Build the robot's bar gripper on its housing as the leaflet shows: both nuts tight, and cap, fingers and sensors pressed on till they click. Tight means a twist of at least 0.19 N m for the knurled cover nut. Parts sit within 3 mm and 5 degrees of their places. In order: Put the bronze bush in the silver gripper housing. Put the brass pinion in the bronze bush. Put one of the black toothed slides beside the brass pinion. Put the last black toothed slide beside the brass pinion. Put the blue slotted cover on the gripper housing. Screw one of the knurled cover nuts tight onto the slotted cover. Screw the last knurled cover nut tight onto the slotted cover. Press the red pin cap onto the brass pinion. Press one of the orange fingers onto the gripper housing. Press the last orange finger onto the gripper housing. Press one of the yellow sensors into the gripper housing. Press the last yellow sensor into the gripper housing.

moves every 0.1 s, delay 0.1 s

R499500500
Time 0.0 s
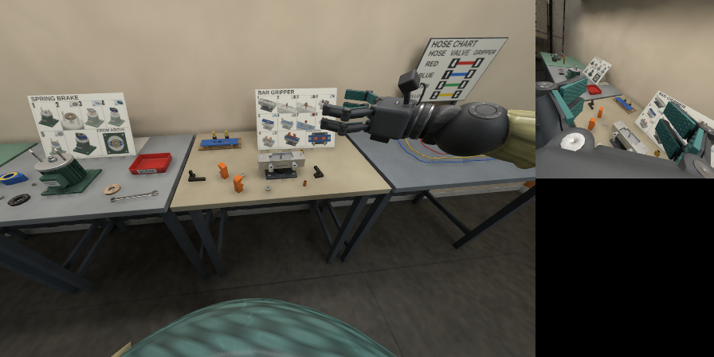C542 R538539357422507562563499578112e674528242

B502500505
B508500518
B515500535
B520501550
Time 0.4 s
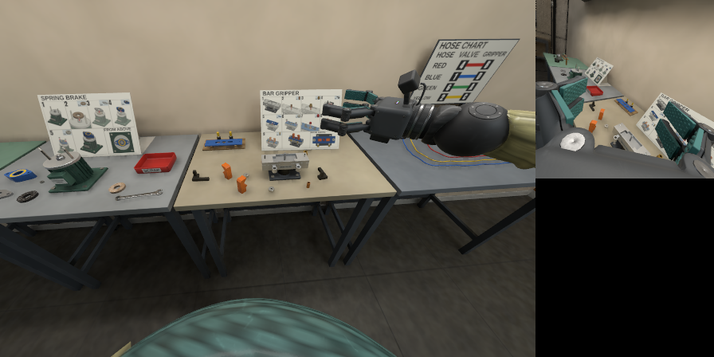C542 R538539357422507563563499578112e674528240

R498501503 B524501561
B527502565
R498500501 B526502564
B523501555
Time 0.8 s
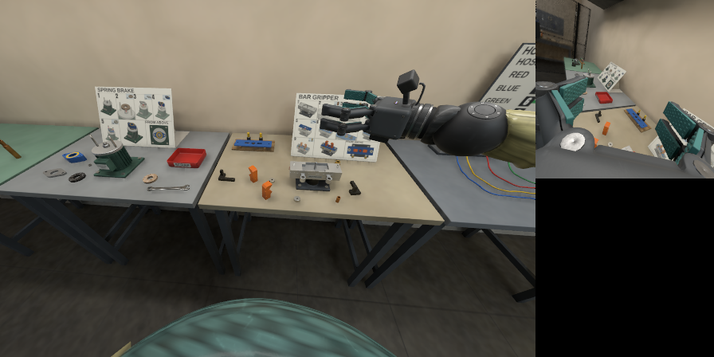C542 R538539358422507563563499578112e674528237

B519501543
R500498496 B513501529
B505500512
R501498497
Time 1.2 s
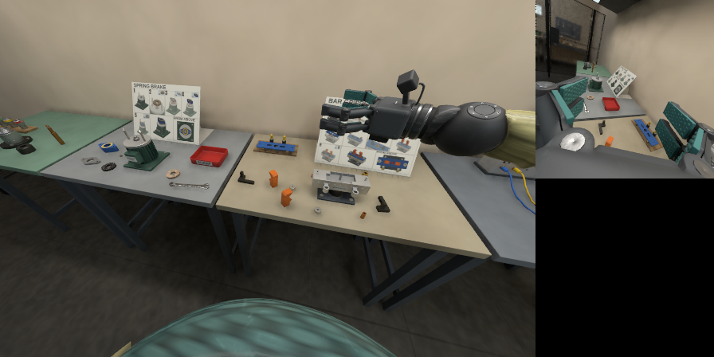C542 R538539357422507562563500578112e674528241

hold
hold
hold
hold
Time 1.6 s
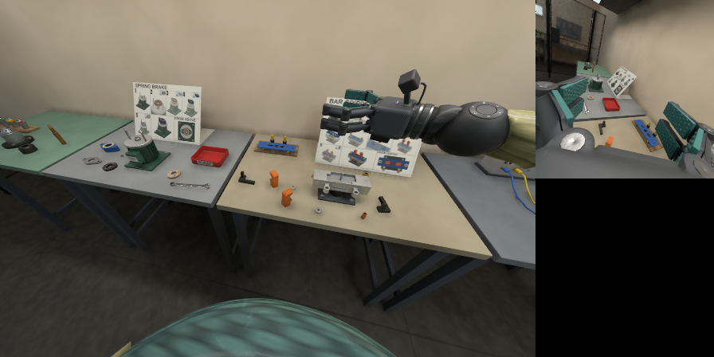C542 R538539357422507563563499578112e674528242

R500501499499500500460
R504507500496501498460
R508514499493502496460
R511518497490502495460
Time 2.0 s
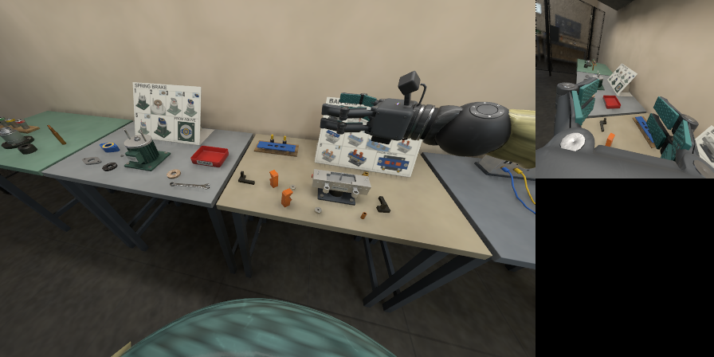C542 R540541357423511563563501577075e673526241

R513520498489503495462
R514521499488504494500
R517526498486505492500e473453480
R520530497483506491500e467448481
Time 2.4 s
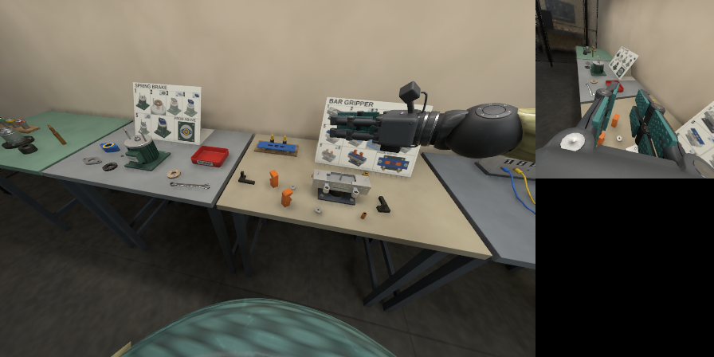C542 R546550356427527563567509574030e667512232

R522533497482507491500e459443484
R523534497482508490500e453441489
R520530497484508490500e462456495
R517525498487508492500e476474500
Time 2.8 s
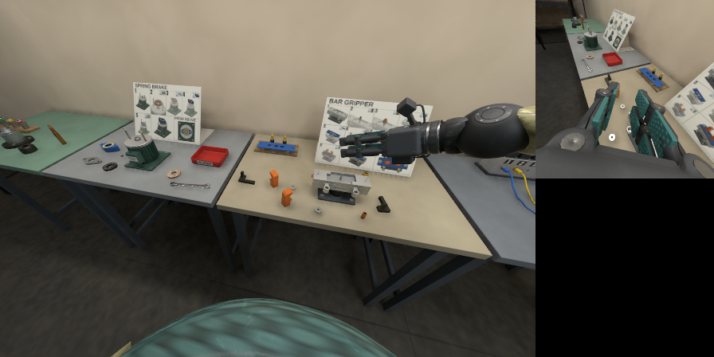C542 R556565355438551560576517563030e653491226

R516524498489507493500e484484503
R518526497488508492500e483483506
R520530497486510490500e474475510
R522533498485511489500
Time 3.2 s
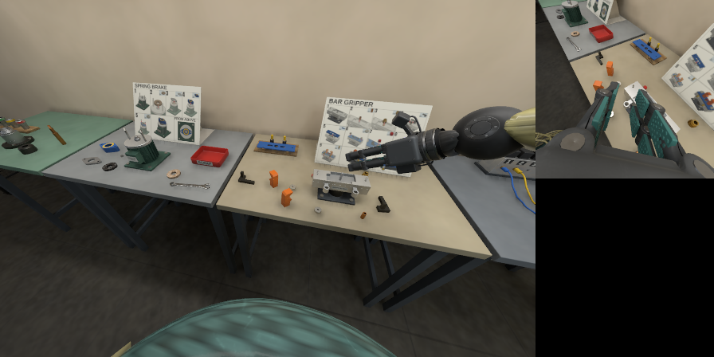C542 R564576353451567556584519551030e645484227

R523535498486512489500
R522533496487512489500
R521531495488512489500
R521531496489513489500
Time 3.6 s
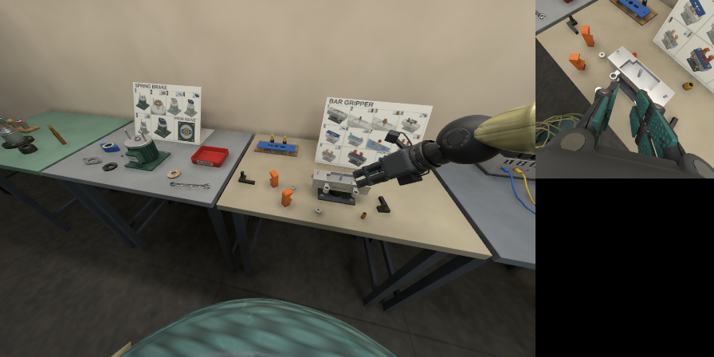C542 R574590352472584547594514532030e626468235

R520532497490512489500e422471542
R517531498492510490500e429481543
R512527498494508492500e445490539
R508522498496505495500e462497531
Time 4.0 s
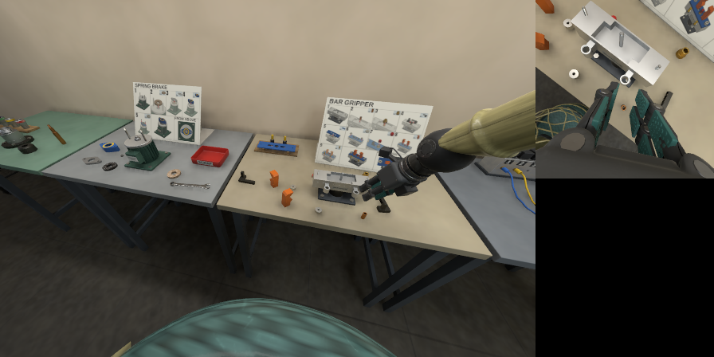C542 R583604351491592538599503515030e597457251

R505515499e478500520
R501508500500501499500e490501511
Re496500505
hold
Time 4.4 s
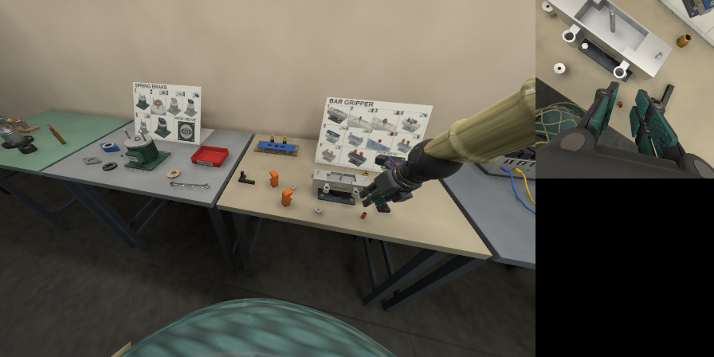C542 R584610350495593536599500511030e586456260

hold
hold
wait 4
R499509500
R499518500
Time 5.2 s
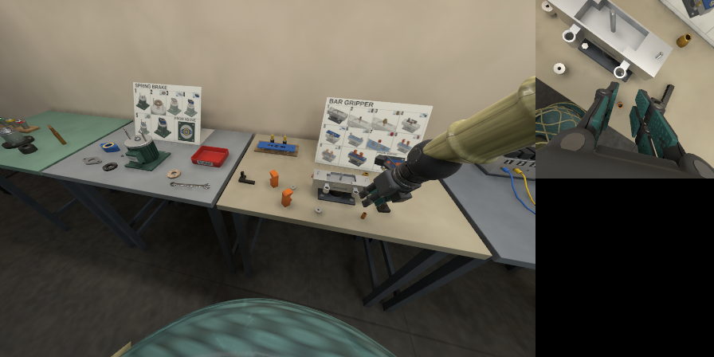C542 R584610350496593536599500511030e586456261

R499524501
R500524500
R500521499
R500517500
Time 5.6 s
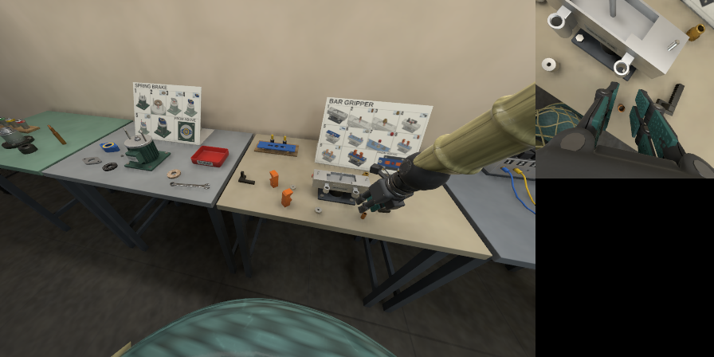C542 R584619350495593536599500511030e587460270

R500511500
R500506500
hold
R499501500
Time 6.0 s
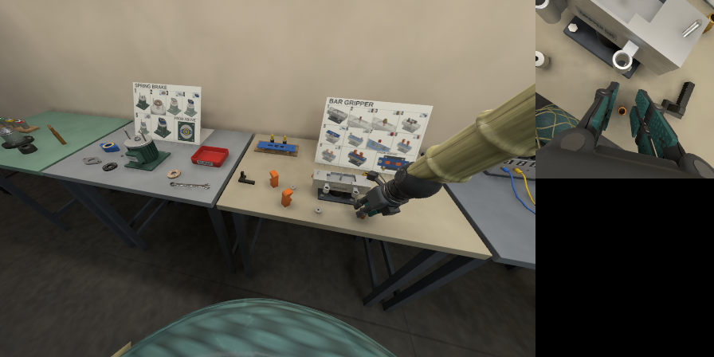C542 R584624350495593536599500511030e589462275

R499500500500500500470
hold
hold
R500500500
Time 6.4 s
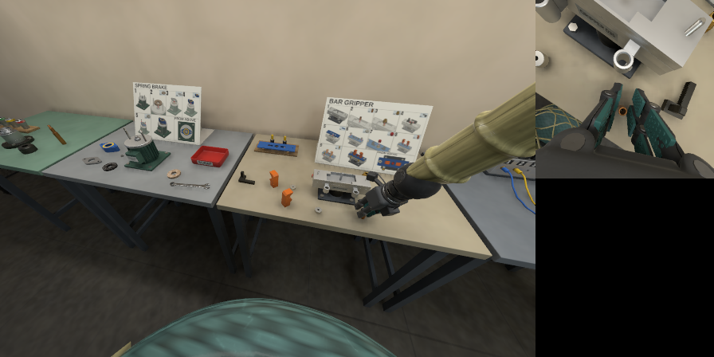C542 R584625350495593536599500511013e589462275

hold
hold
R500488500
R499474501
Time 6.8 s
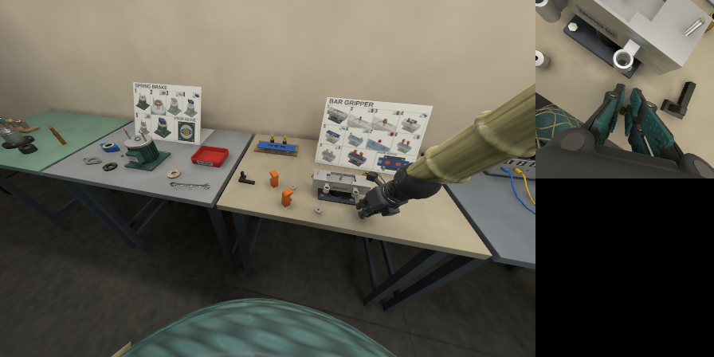C542 R584624350495593536599501511012e589463275

R497460503500501499500e478481468
R495451507e464479466
R491449515499503500500e453482472
R487451524499505501500e450487482
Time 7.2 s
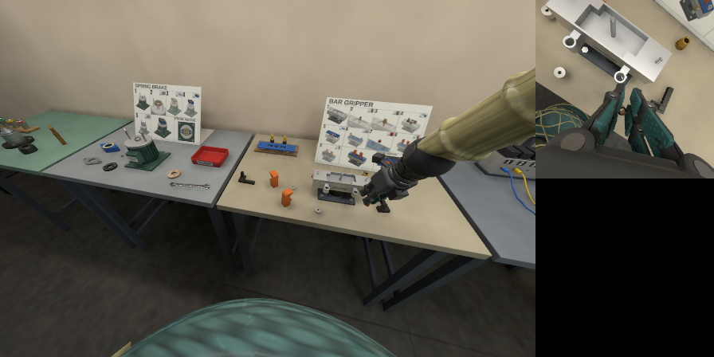C542 R582606353497593536600500510012e580455263

R482461534500506500500e445494500
R478472541500508500500e442501515
R477484542500508500500e450507523
R479492538501507500500e461510523
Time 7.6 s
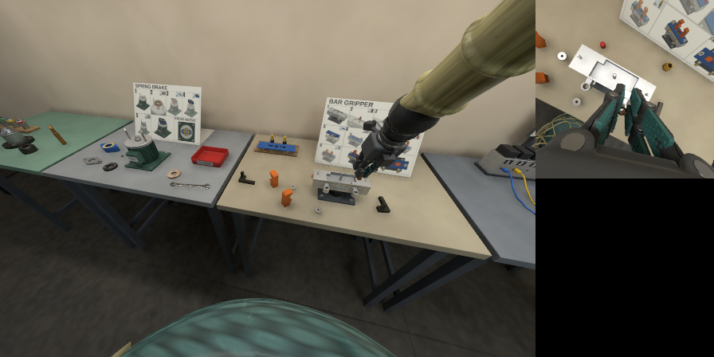C542 R574591368500594535600500499012e556452262

R485500529501506500500e475509521
R489506520501504501500e486508519
R494508511501502501500e495505512
R499507504501501500500e501503506
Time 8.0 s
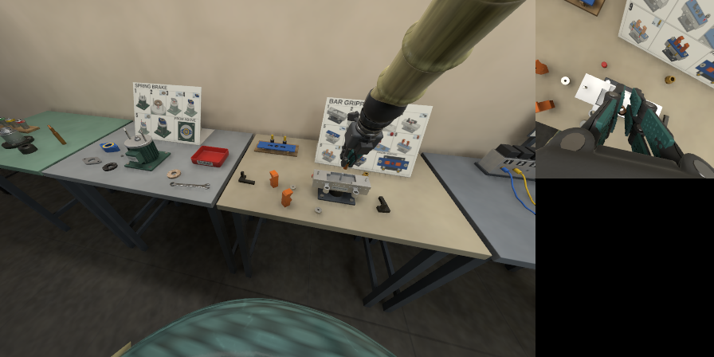C542 R568592379503593536600500492012e542456271

R500504500e503501502
R500501499
hold
hold
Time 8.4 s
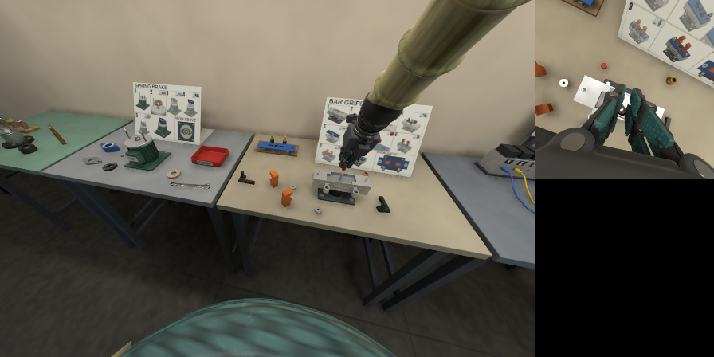C542 R568593380503593536600500491012e543457273

R501503500499500500500
R502507501
R501508502
R500507501
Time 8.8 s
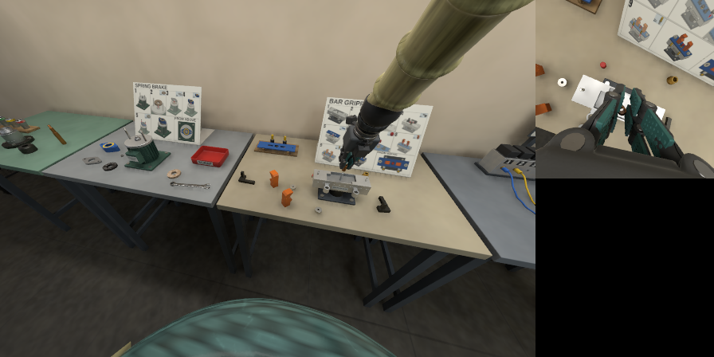C542 R568595380503593535600500491012e543458274

R500505499500500499500
R500504499
R500504500
R500505500
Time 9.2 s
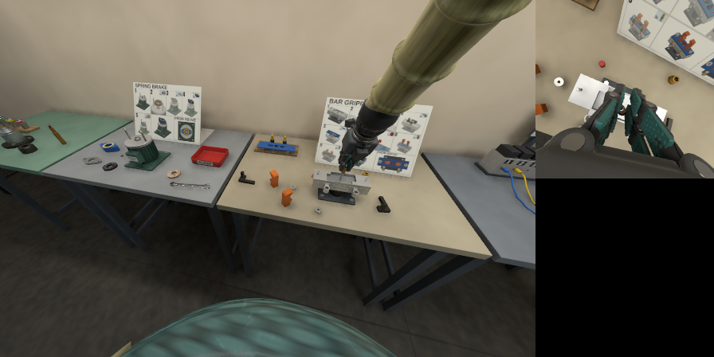C542 R569597380504593535600499491012e543458276

R500506500
R499508500
R499509500
R500509500
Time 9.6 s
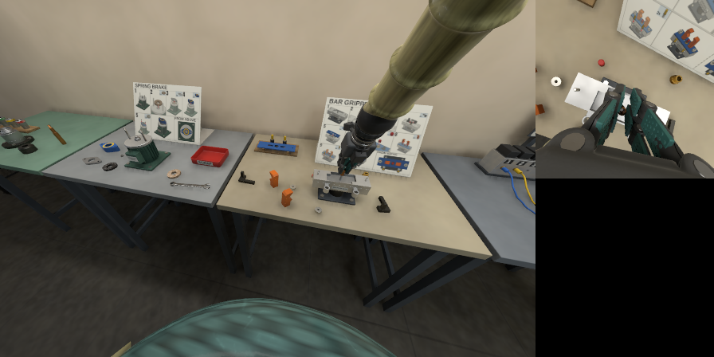C542 R568600380504593535600499491012e544459278

R500509500
R500509500
R500508500
R500507500
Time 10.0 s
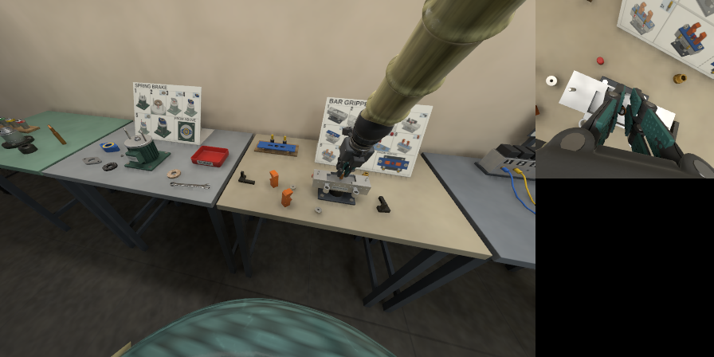C542 R568604380504593535600499491012e545460281

R500505500
R500503500
hold
hold
R499500500500500500510
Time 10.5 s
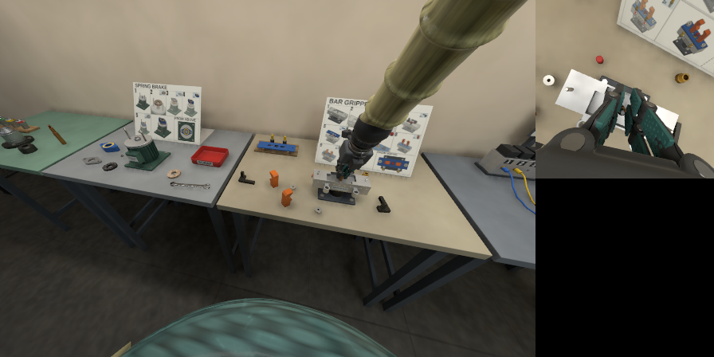C542 R569606380504593535600499491012e546461282

hold
R500500500
hold
R500498500
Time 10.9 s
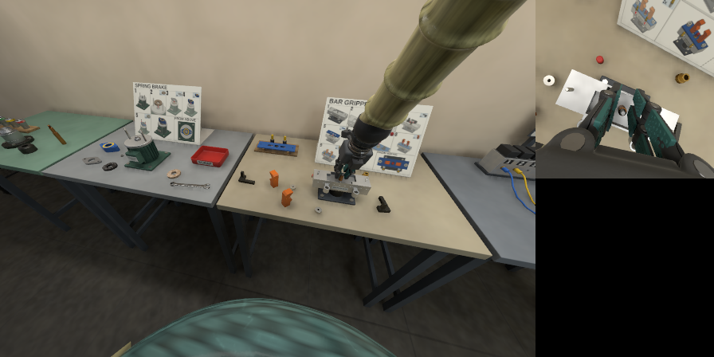C542 R568606380504593535600499491022e546461282

R500488500
R503477501500500500516
R514468507501500500500
R527467516502500500500e513495491
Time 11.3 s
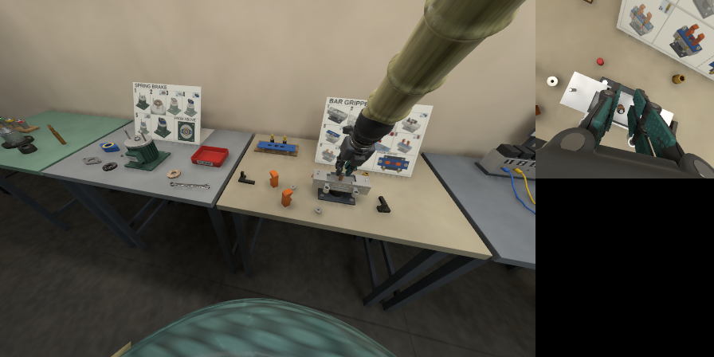C542 R569601380504593535600500491025e545460279

R539477524502501500500e525500503
R547488528503501500500e524506515
R549499530504501500500e527510523
R547508529504501499500e534513525
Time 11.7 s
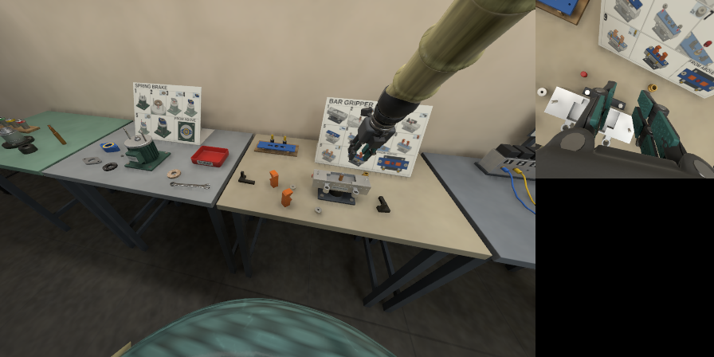C542 R584591390504592538600500490038e552460280

R543522525503501499500
R537534521503501499500
R524540515
R513540509502500500500
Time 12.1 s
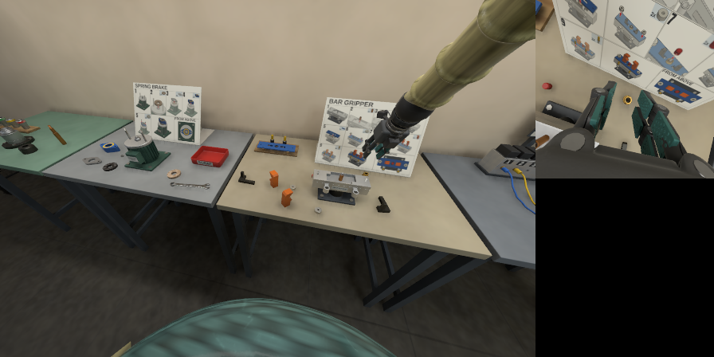C542 R603600401504591542599500489038e568467292

R505534504
R501527501
R499518500
R499510500
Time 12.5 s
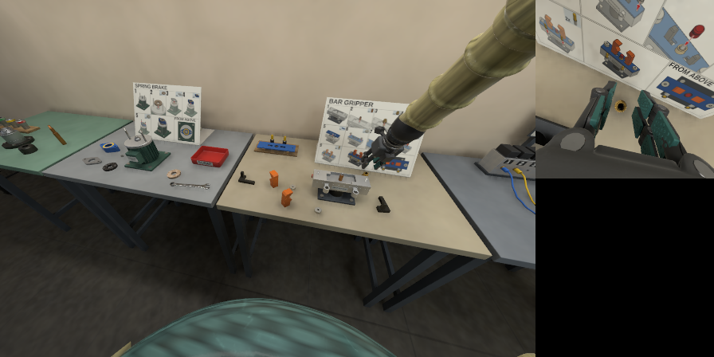C542 R607615403504590543599501489038e578474300

hold
hold
hold
hold
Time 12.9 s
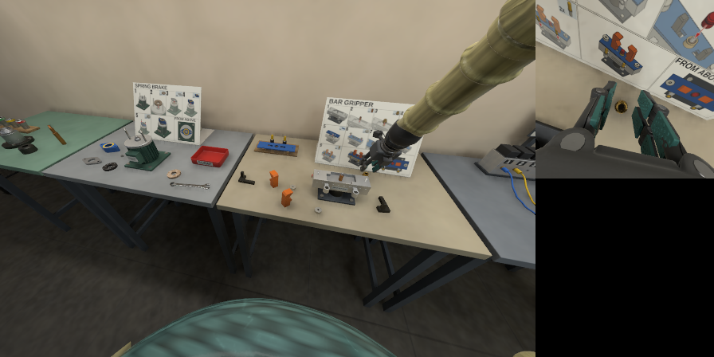C542 R607617403504590544599501489038e580475301

hold
R500506501
R501512502500501499500
R501515502
R500513501500500500500
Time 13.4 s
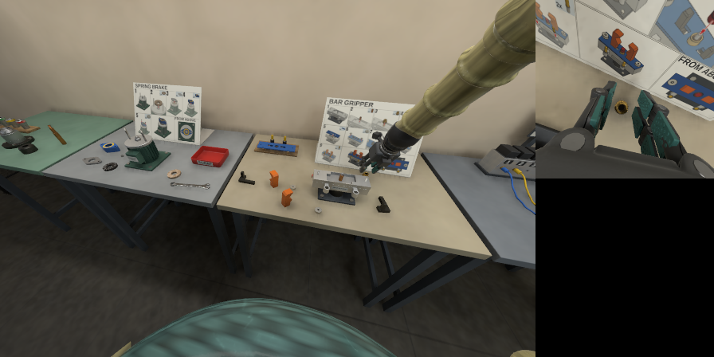C542 R607620404505590544599500489038e580477303

R500508499
R500504499
hold
hold
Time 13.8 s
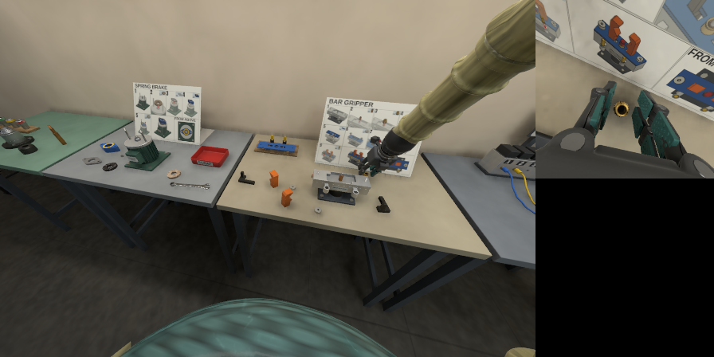C542 R607624404505590544599500489038e582479305

R500500500500500500462
hold
hold
hold
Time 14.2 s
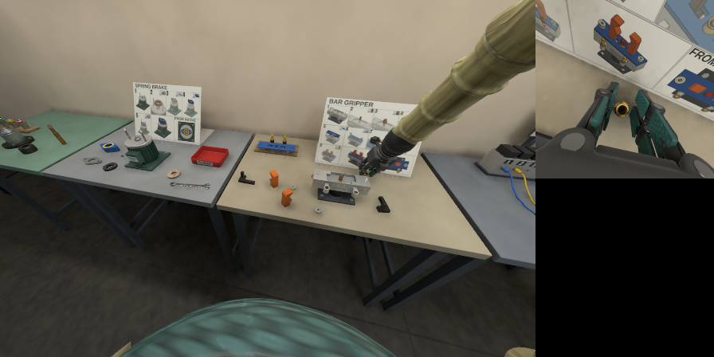C542 R608624404505590544599500489020e582479305

hold
hold
R498487499
R496473497
R487460492e478477477
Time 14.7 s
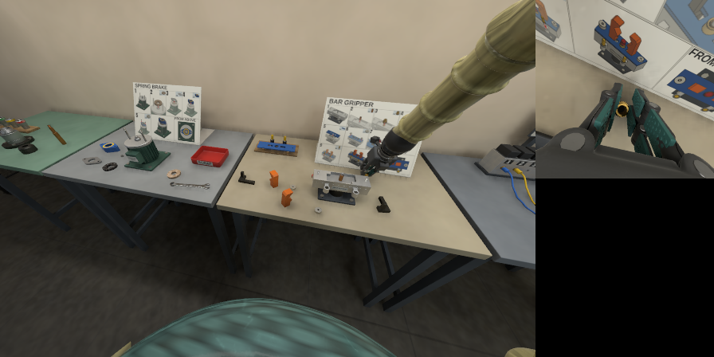C542 R607623404505590544599500489020e581478303

R476455485
R466458479500499500500
R458465475
R454472472499499500500
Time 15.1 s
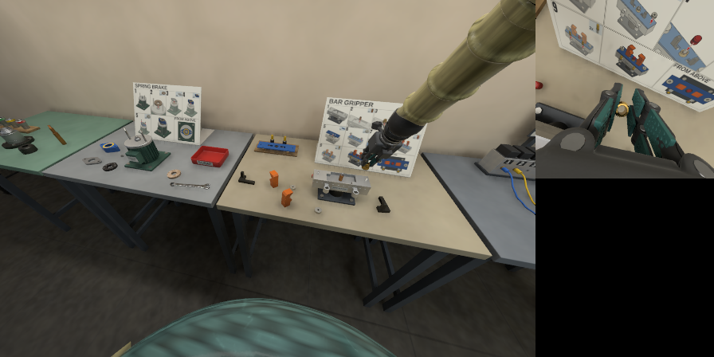C542 R598605398505590544599500489020e569467291

R453476471499499500500
R455481472
R461487475
R468495481499499501500
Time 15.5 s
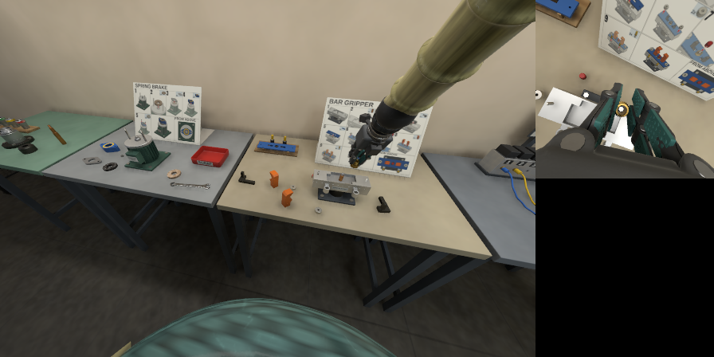C542 R579594386505590544600499490020e551458277

R476502486
R487506492
R496506497
R499504500
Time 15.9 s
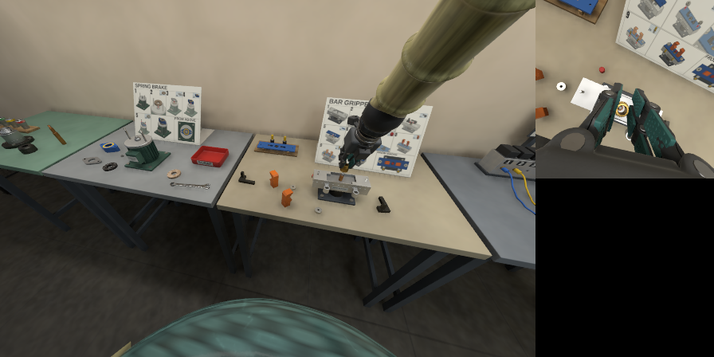C542 R568594379504590544600500491020e543456271

R500502500
hold
hold
R500504500501500500500
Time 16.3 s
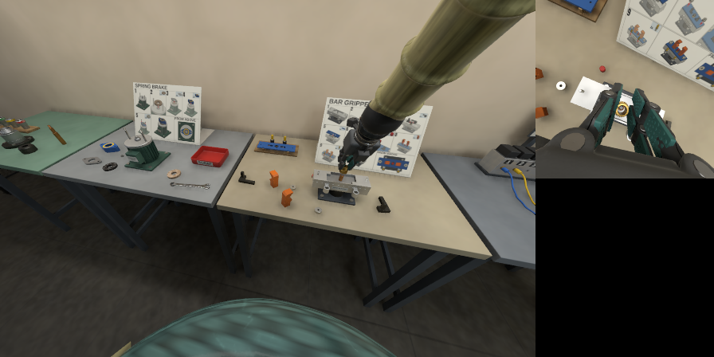C542 R568595379504590543600500491020e544457272

R501507501
R501508501
R500506500
R499505499
